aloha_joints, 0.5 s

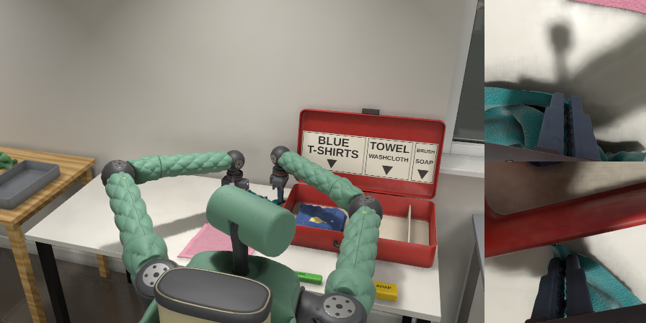R joints 91 5 -88 59 90 -92 -37, 949 127 56, 0 0 -100, -100 0 0, 4. L joints 107 46 -113 91 101 -80 41, 860 305 54, 0 0 -100, 3 100 0, 5. Torso joints 457. Base. Camera -824 -317 1146, 85 29 -44, 32 -95 -3
[1.872, 0.796, -1.965, 1.592, 1.771, -1.390, 0.710, 0.04, 1.590, 0.094, -1.544, 1.032, 1.564, -1.598, -0.637, 0.04, 0.457, 0.000, 0.000, 0.000]

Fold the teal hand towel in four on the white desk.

[1.938, 0.802, -1.946, 1.564, 1.812, -1.472, 0.631, 0.06, 1.646, 0.100, -1.508, 1.069, 1.601, -1.655, -0.601, 0.00, 0.457, 0.000, 0.000, 0.000]
